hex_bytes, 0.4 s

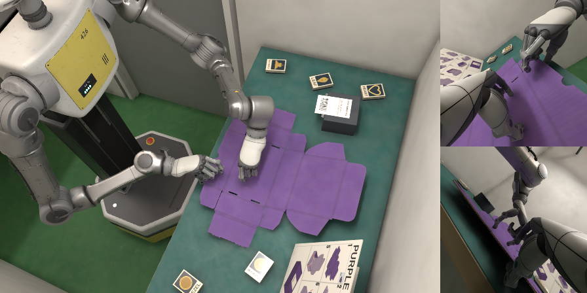R -167 1150 512, 65 72 -25, 76 -64 10, 28, tips 15 20 122, 16 82 124, 7 47 81, -11 43 72. L -59 1155 535, -2 100 -3, 32 3 95, 42, tips 12 -11 131, 16 -91 132, 7 -47 80, -11 -44 72. Base. Camera 1188, -12 87 47, 99 13 0

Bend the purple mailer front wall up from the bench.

7FA82A7F9821814804BA680080080080080080080080080080080080083281394F80080080097B800800800800800800800800800800800800800800800
